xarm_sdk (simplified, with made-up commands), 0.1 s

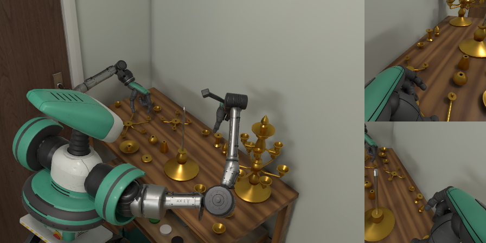R 517 -271 309, -9 24 -97, 92 40 1, 38, tips 15 11 125, 15 83 125, 6 44 74, -10 40 66, -21 39 60. L 631 200 87, -41 -30 -86, -58 82 -1, 34, tips 15 -13 124, 15 -80 125, 7 -43 74, -10 -40 66, -22 -39 60. Base. Camera -660 -928 1336, 65 45 -61, 59 -81 4
right.set_servo_cartesian([517.5, -270.9, 308.8, 179.4, -14.8, 113.6])
right.set_gripper_position(333)
right.move_thumb(15.2, 10.6, 124.6)
right.move_index(15.1, 82.9, 125.4)
right.move_middle(6.1, 43.5, 74.2)
right.move_ring(-9.8, 40.4, 66.4)
right.move_little(-21.3, 39.2, 59.7)
left.set_servo_cartesian([631.2, 199.9, 87.1, -179.2, -30.3, -145.1])
left.set_gripper_position(297)
left.move_thumb(14.9, -13.1, 124.0)
left.move_index(15.2, -80.1, 125.1)
left.move_middle(6.6, -43.3, 74.2)
left.move_ring(-9.8, -39.7, 65.6)
left.move_little(-21.6, -39.2, 59.7)
base.move(0.0, 0.0, 0.0)

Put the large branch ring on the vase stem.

right.set_servo_cartesian([517.3, -270.5, 308.9, 179.4, -14.7, 113.7])
right.set_gripper_position(331)
right.move_thumb(15.2, 10.5, 124.6)
right.move_index(15.2, 82.9, 125.4)
right.move_middle(6.1, 43.5, 74.3)
right.move_ring(-9.8, 40.5, 66.4)
right.move_little(-20.9, 38.5, 59.6)
left.set_servo_cartesian([606.2, 236.1, 69.6, -179.9, -29.9, -150.8])
left.set_gripper_position(298)
left.move_thumb(15.0, -12.9, 124.1)
left.move_index(15.2, -79.7, 125.2)
left.move_middle(6.6, -43.3, 74.3)
left.move_ring(-9.8, -39.7, 65.7)
left.move_little(-21.4, -39.2, 59.8)
base.move(0.0, -0.1, 0.0)
